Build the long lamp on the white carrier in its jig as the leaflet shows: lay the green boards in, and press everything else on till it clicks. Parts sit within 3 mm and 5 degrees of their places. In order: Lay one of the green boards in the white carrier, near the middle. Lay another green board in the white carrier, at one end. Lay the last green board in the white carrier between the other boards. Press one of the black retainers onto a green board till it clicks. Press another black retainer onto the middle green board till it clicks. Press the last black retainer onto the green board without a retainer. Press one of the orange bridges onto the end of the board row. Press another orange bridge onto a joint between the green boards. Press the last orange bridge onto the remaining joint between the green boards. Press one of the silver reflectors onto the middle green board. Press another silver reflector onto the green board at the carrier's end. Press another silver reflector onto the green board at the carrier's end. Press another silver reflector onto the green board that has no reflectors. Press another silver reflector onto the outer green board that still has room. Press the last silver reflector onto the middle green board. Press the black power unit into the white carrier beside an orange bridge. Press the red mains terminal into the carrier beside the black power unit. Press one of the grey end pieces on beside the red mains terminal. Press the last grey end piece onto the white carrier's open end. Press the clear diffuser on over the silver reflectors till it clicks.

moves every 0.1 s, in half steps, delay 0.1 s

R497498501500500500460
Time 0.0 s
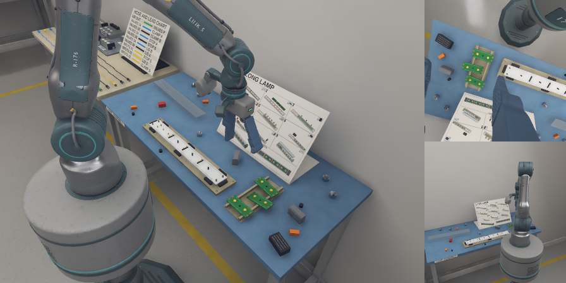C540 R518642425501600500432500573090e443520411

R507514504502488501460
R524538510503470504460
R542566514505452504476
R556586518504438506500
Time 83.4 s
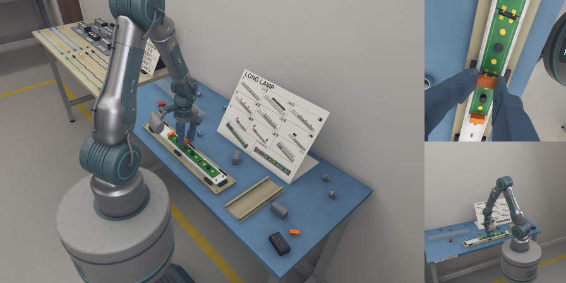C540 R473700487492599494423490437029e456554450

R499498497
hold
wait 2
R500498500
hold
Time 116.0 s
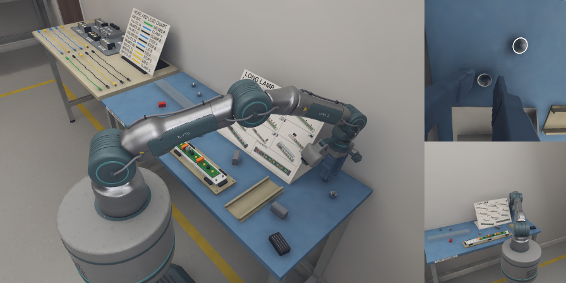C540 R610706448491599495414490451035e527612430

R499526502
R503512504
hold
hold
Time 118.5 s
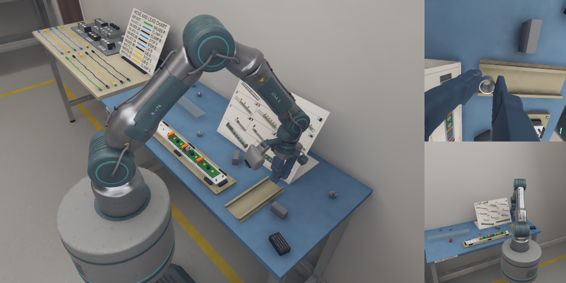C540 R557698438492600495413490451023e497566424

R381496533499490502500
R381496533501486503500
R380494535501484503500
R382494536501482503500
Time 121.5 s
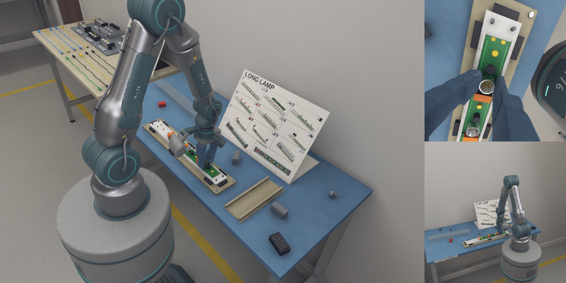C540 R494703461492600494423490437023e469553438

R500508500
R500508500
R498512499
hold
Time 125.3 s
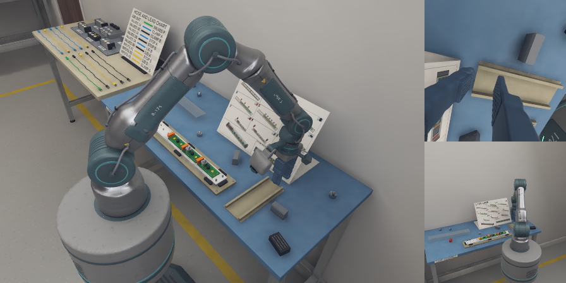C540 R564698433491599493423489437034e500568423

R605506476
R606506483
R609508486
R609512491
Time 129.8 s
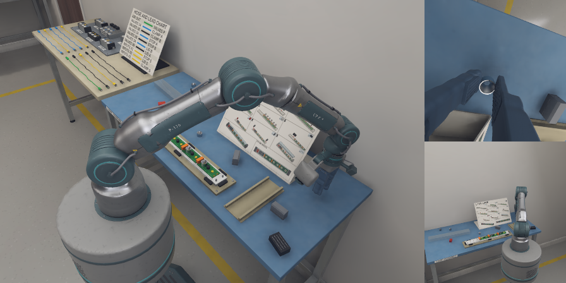C540 R594703429493600493423490437023e518589420

R387482516
R387482521
R388480525
R390480529
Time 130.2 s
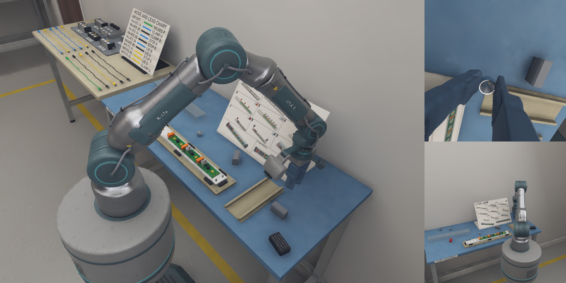C540 R570700432493600493423490437023e505572422

R390484529
R389488531
R389490531
R389492531
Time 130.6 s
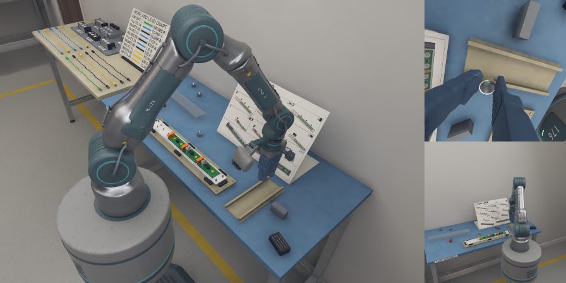C540 R546697439493599493423490437023e491561425

R391496531
R390498533
R390500533
R394502531
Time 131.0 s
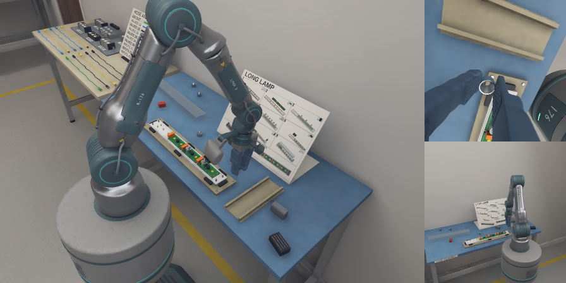C540 R522696445493599493423490437023e478554427

R413510524
R438516517
R469512509
hold
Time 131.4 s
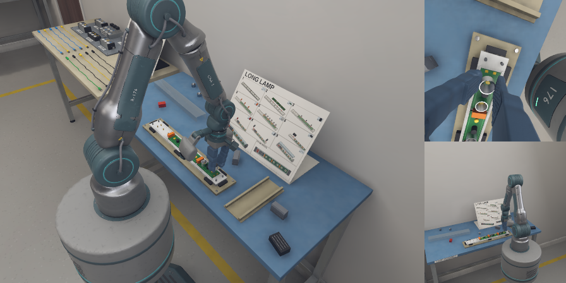C540 R504699451492599493423490437023e470551431

hold
hold
hold
hold
R500500500
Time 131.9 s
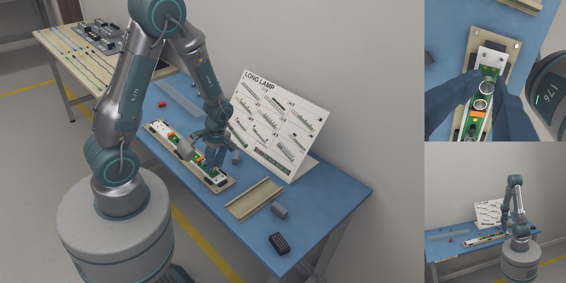C540 R503699451492599493423489437023e470551431

hold
hold
hold
R499510497
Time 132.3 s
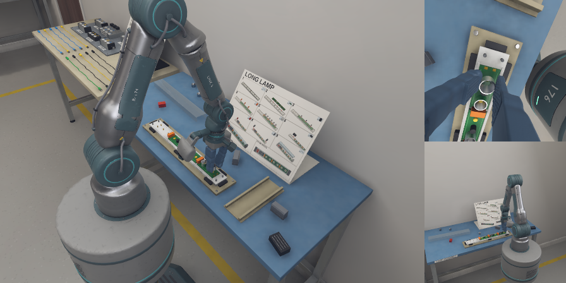C540 R503699451492599493423489437023e471551431

R498522495
R496518500
R493504505
R496500505
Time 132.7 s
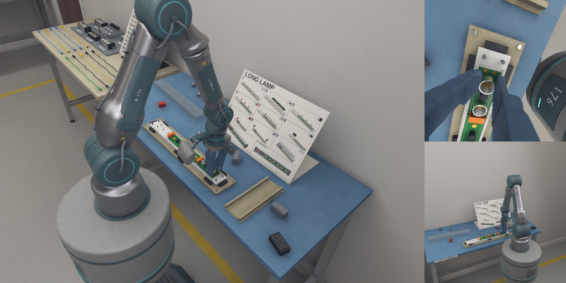C540 R503703451492599493423489437023e473553433

R502500501
R499500497
R495500493
R495502496
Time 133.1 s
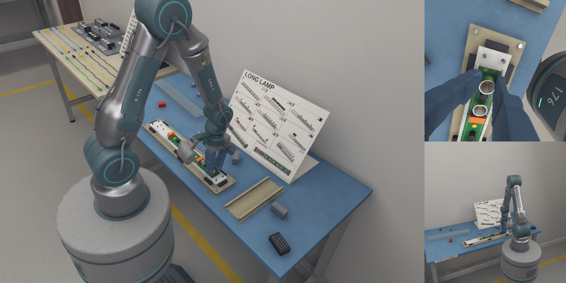C540 R502703451492599493423489437023e473553433

R500504500
R500506500
R498508499
R498512499
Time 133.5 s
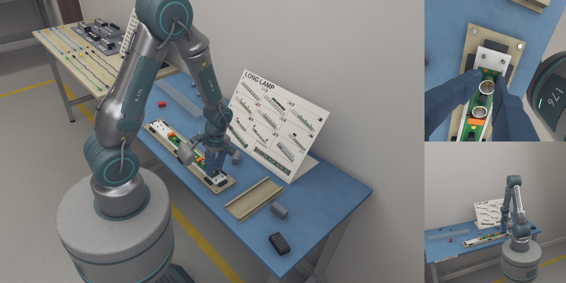C540 R502704451492599494423489437023e474554433

hold
R498502499
R498494499
R498492499
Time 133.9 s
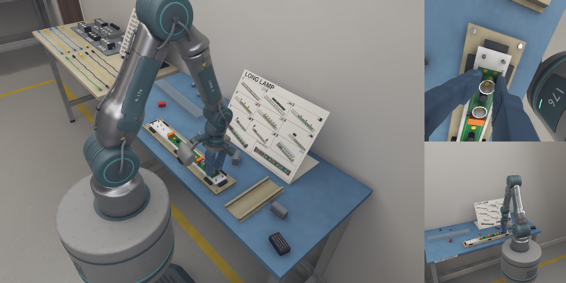C540 R502704451491599494423489437023e474554433

hold
hold
hold
R498498499
R496500498500500500512
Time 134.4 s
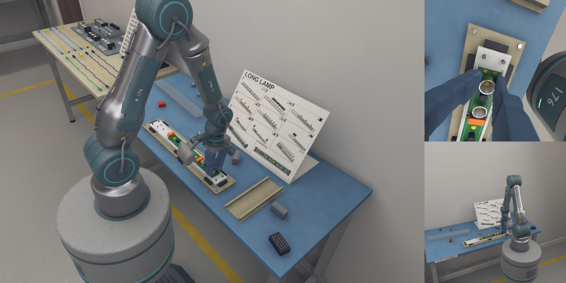C540 R502704451491599493423489437023e474553433

hold
hold
hold
hold
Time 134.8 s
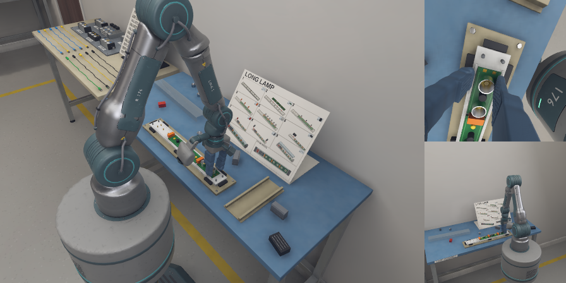C540 R502704451491599493423489437035e474554433

hold
R496496498
R495490496
R495464496
R496444498
R496456498
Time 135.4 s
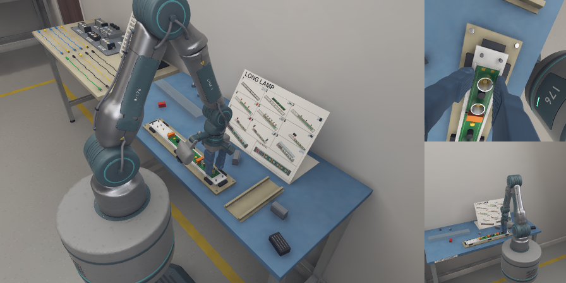C540 R502701451491599493423489437035e471552431

hold
hold
hold
hold
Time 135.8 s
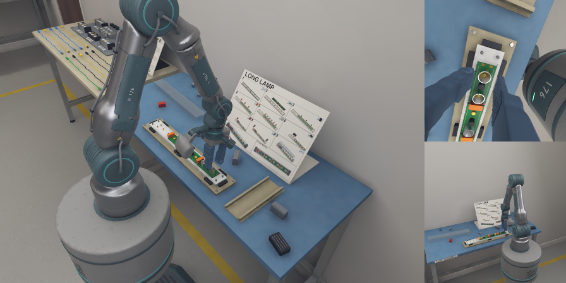C540 R502695450491599493423489437035e467549429

B500507500
B499519500
B498531500
B497542500
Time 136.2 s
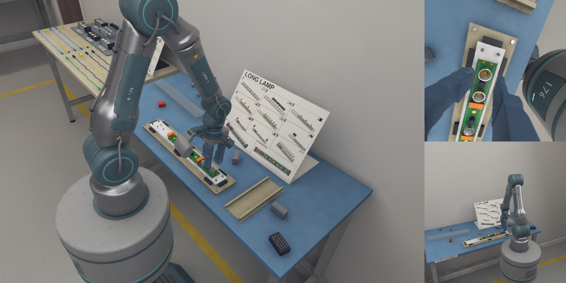C540 R500695452491599494423489437035e464549431

B497552500
B497559500
B496562500
B496562500
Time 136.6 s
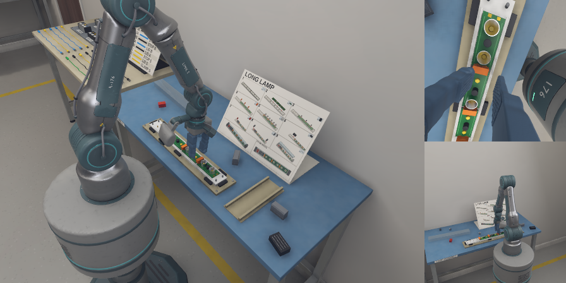C540 R483695468491599493423489437035e448549446

B497560500
B497554500
R500498500 B497546500
B498536500
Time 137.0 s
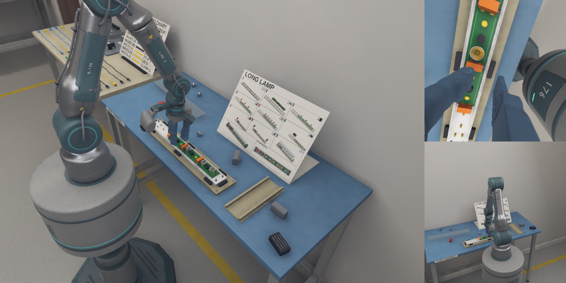C540 R465695486491599493423489437035e430549464

B499523500
B499510500
hold
hold
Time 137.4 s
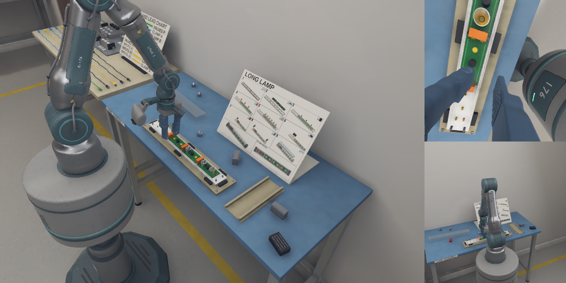C540 R457695494492599493423489437035e422549471

hold
hold
R502496528500508500497
R507496559502518501500
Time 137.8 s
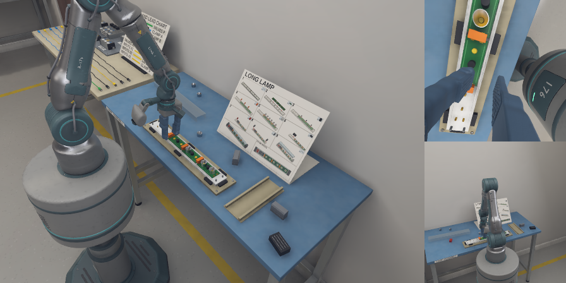C540 R457695493491599493423489437035e422549471

R508496588502526501500
R511496605502530501500
R512496613502532501500
R512496613504534500500
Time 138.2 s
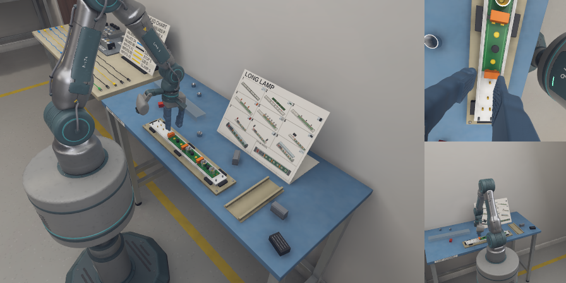C540 R459695511490599495413489451032e424552479

R512496613504534500500
R514498613504534500500
R514500613506534501500
R514500613506532501500
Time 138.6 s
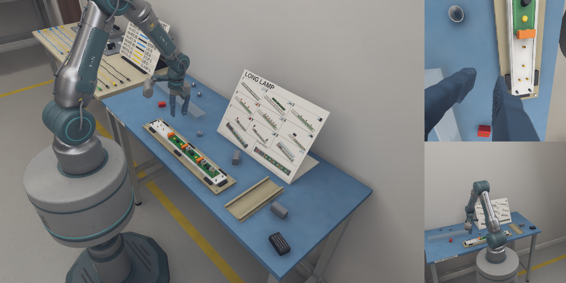C540 R462695536489599499404489475032e427558491

R514500613504532500500
R514502613504534500500
R514504612504534500500
R516504613505534498500
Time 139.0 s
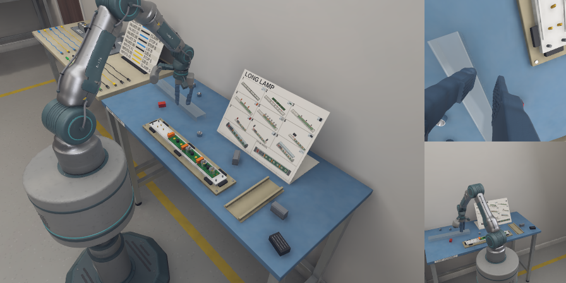C540 R465695561489599504401489499032e429567503

R516504613505534498500
R514504612505532498500
R516506613505532498500
R516506613505534498500
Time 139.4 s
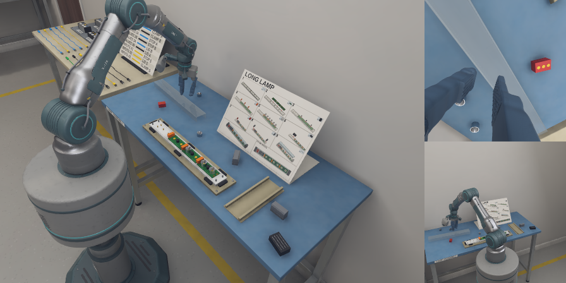C540 R469697586491599508403489524032e431578515

R517508611505534498500
R517510611504534497500
R517514611504534497500
R515518605506532496500
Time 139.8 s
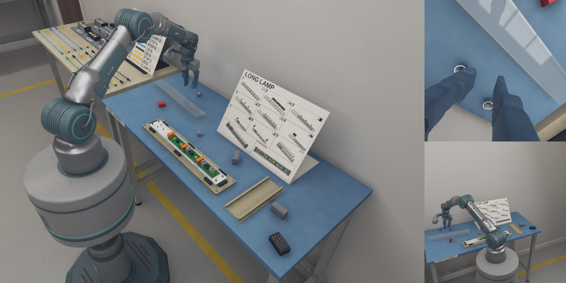C540 R472699611495599512413490547032e432596527

R514524580504526495500
R511524554504520497500
R507516528
R504504506503504499500
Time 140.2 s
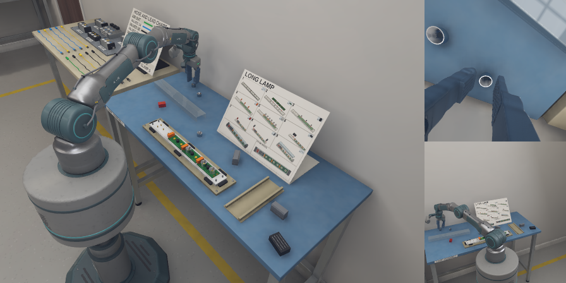C540 R475704629499599513424490564032e433620537

hold
hold
hold
hold
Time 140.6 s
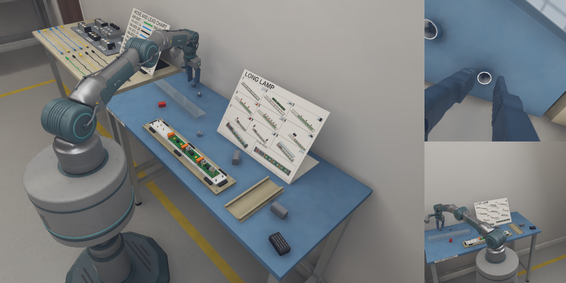C540 R475705631499599514425490565032e433623538

R499496493
R500496491
hold
hold
hold
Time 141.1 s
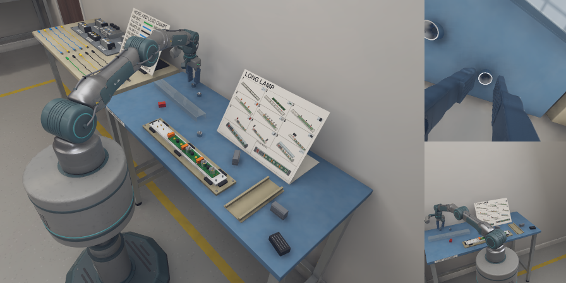C540 R475705630499599514425490565032e433622538

R496504494
R495510493
R495518493
R498522495
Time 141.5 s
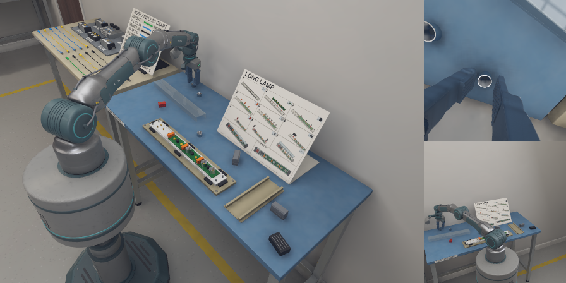C540 R475707630499599514425490565032e433622538

R502518492
R504510491
R504500493502500501500
hold
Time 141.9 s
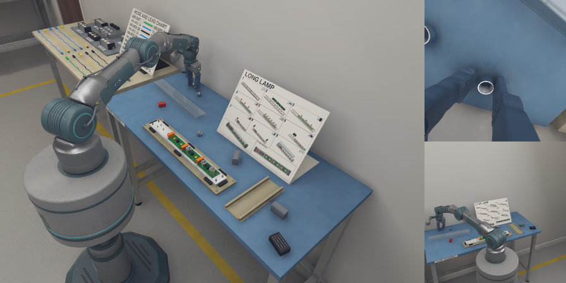C540 R476711629499599514425490565032e433623538

hold
R497496496500500500468
hold
hold
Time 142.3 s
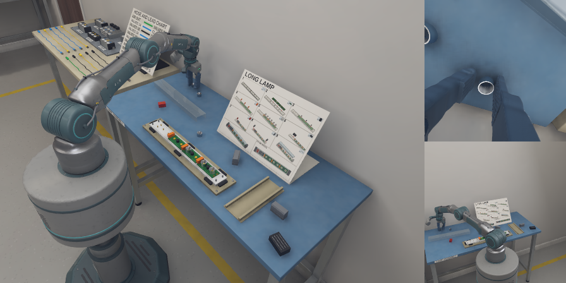C540 R476711629499599515425489565032e433623538

hold
hold
hold
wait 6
R497480496
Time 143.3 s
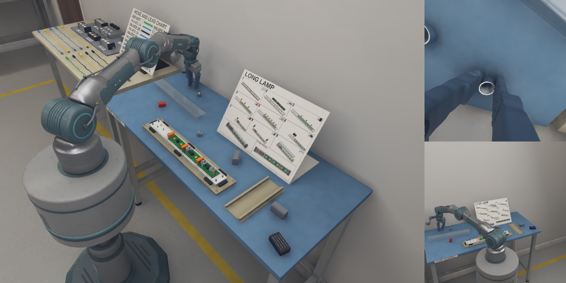C540 R476711629499599515425489565023e433623538

R497466492
R498462468
R498468441
R495470411500498500500
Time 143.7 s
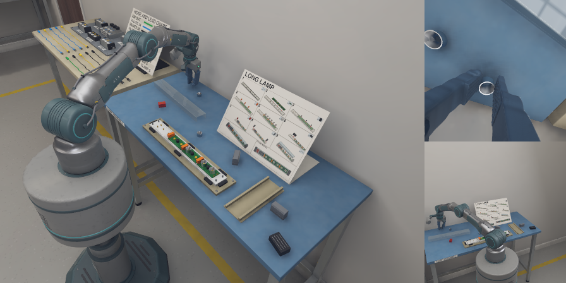C540 R475705625499599515425489565023e433616536

R490476388500494500500
R490478379499480502500
R491480378497464501500
R490482379497456501500
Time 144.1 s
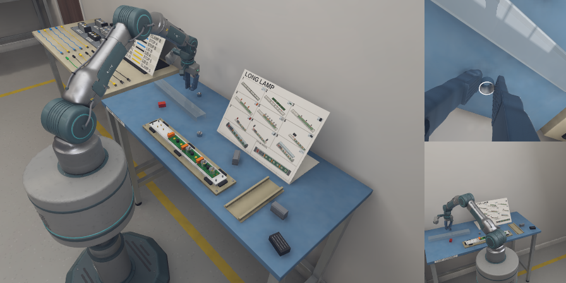C540 R474700602498599516418489556023e432590524

R487482380497454501500
R485484379496454503500
R485488379496454503500
R485492379497454501500
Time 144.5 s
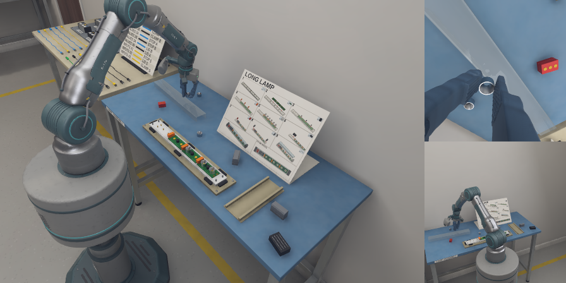C540 R471697576493599514404490525023e431574510

R485494379497454501500
R485494379499454502500
R485494379499454502500
R487496380497454501500
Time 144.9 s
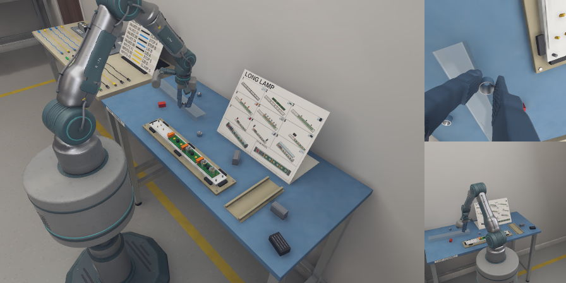C540 R468696550489599511401490491023e431564497

R487498380497454501500
R485498379497454501500
R485500379497456501500
R487502380497456501500
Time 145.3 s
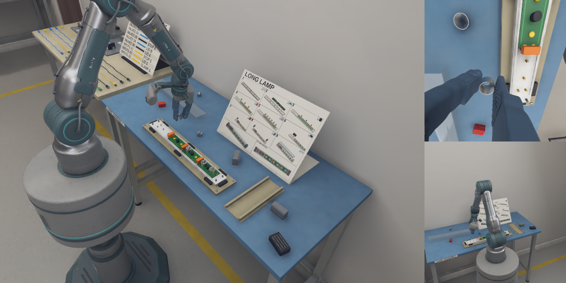C540 R465696524486599507410490458023e429557485

R487506385497458501500
R490512406498472499500
R493516432496486498500
R497510465
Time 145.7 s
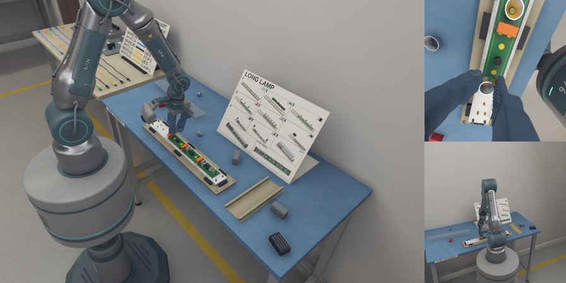C540 R462698502485599503422491438023e429553475

R499502488497500501500
hold
hold
hold
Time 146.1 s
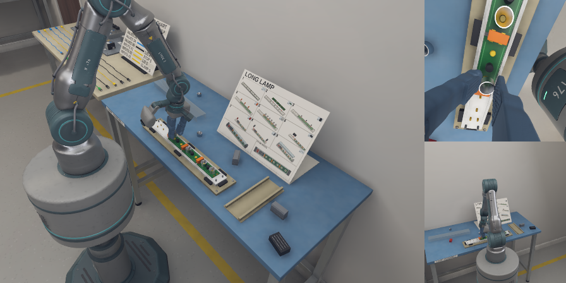C540 R462699499485599501423489437023e430553474

hold
R499500502
R498500504
hold
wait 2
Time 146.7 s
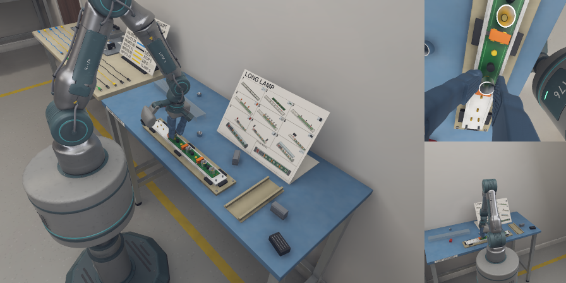C540 R462699500485599501423489437023e430554474

R499510497
R499520497
R497516501
R495506506
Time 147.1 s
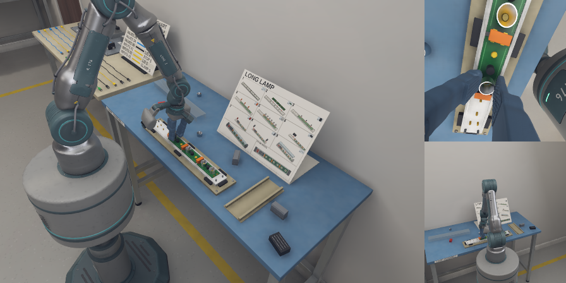C540 R462702499485599501423489437023e432555475

R497500505
R502498501
R499498497
R494500495
